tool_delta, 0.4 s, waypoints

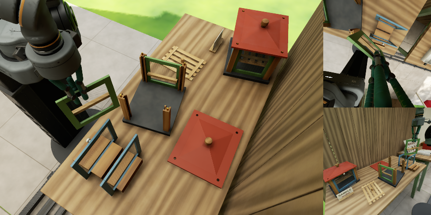R -239 549 366, 1 100 0, 56 0 -83, 13. Base. Camera 1680, -1 86 51, 100 1 0

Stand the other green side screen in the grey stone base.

R610498481499503567488 B500500500
